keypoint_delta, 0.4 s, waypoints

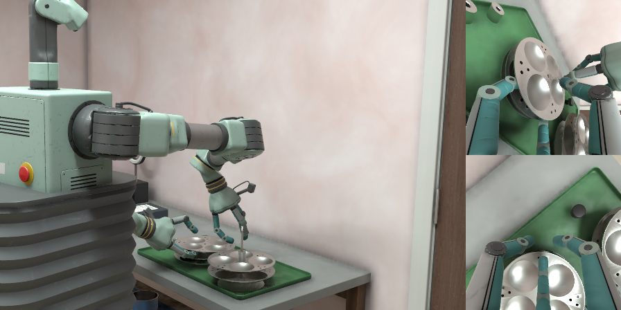R 30 511 1777, 42 91 1, -44 22 -87, 37, tips 0 -26 147, 23 13 146, -24 14 147. L -115 529 1743, 69 43 59, 32 -90 28, 61, tips 0 38 147, 34 -19 147, -33 -20 147. Base. Camera 594, 0 15 99, 100 -2 0

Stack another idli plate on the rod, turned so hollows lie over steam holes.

R500500500498500496502499504t500500500i500500500m501499500 L500500500496511496504488503t500477494i500500500m500500500 B500500500
